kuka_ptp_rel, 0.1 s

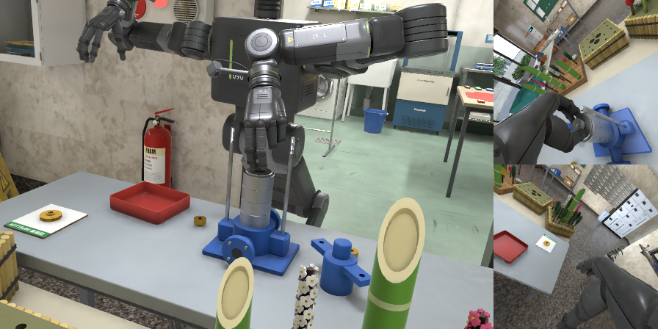R joints 116 96 -72 140 -86 91 -136, 290 -340 323, 0 0 -100, 100 0 0, 96, tips 15 -12 123, 21 106 124, 4 106 125, -13 107 122, -28 104 102. L joints 114 49 -112 120 63 -88 94, 463 245 198, -6 13 -99, -91 -41 0, 15, tips 16 -32 124, 25 -61 125, 5 -62 126, -10 -43 56, -22 -42 51. Torso joints 278. Base. Camera 1181 615 455, -83 -46 -31, -50 86 7

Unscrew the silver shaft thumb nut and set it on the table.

R: PTP_REL {A1 0.04, A2 -0.04, A3 0.05, A4 -0.02, A5 0.05, A6 0.06, A7 0.02}
L: PTP_REL {A1 -0.62, A2 -3.02, A3 0.22, A4 -4.38, A5 4.75, A6 -4.54, A7 8.54}
L: GRIP(0.3)
L: SET_thumb({thumb_x -1.3, thumb_y -0.3, thumb_z -0.4})
